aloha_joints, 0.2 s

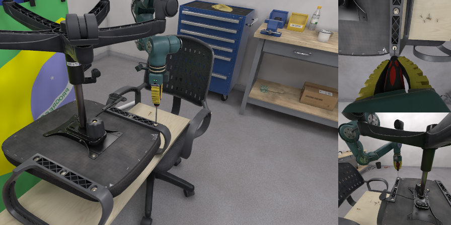R joints 39 -64 64 111 2 -109 -56, 113 -158 893, 4 0 -100, -30 95 -1, 14. Torso joints 321. Base. Camera 529 -955 1425, -34 76 -55, 89 45 7
[0.673, -1.119, 1.123, 1.939, 0.032, -1.908, -0.971, 0.16, 0.321, 0.000, 0.000, 0.000]

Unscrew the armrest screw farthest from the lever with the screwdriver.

[0.707, -1.095, 1.116, 1.927, 0.065, -1.909, -1.517, 0.04, 0.320, 0.000, 0.000, 0.000]
